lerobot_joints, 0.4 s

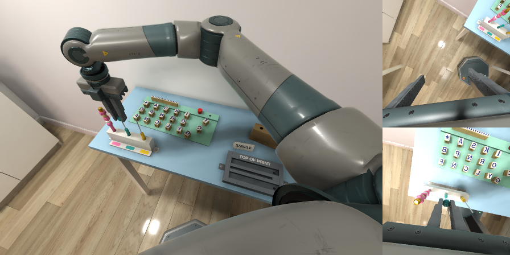R joints 91 4 -89 86 -90 91 -65, 583 91 189, 0 0 -100, -54 -84 0, 20. L joints 118 77 -86 117 -69 114 -135, 424 458 389, 0 0 -100, 0 -100 0, 128. Torso joints 833. Base. Camera 126 -22 642, 56 -21 -80, -35 -94 0
{"right_j1.pos": 90.6, "right_j2.pos": 4.4, "right_j3.pos": -89.2, "right_j4.pos": 86.5, "right_j5.pos": -89.7, "right_j6.pos": 90.9, "right_j7.pos": -65.0, "right_grip.pos": 16, "left_j1.pos": 117.7, "left_j2.pos": 76.7, "left_j3.pos": -86.0, "left_j4.pos": 117.4, "left_j5.pos": -69.0, "left_j6.pos": 113.9, "left_j7.pos": -134.6, "left_grip.pos": 100, "t1.pos": 833.4, "forward.pos": 0.0, "left.pos": 0.0, "turn_left.pos": 0.0}

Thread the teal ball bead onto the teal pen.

{"right_j1.pos": 86.9, "right_j2.pos": 4.3, "right_j3.pos": -91.8, "right_j4.pos": 86.3, "right_j5.pos": -93.2, "right_j6.pos": 87.8, "right_j7.pos": -65.0, "right_grip.pos": 13, "left_j1.pos": 117.7, "left_j2.pos": 76.7, "left_j3.pos": -86.0, "left_j4.pos": 117.4, "left_j5.pos": -69.0, "left_j6.pos": 113.9, "left_j7.pos": -134.6, "left_grip.pos": 100, "t1.pos": 833.5, "forward.pos": 0.0, "left.pos": 0.1, "turn_left.pos": 0.0}
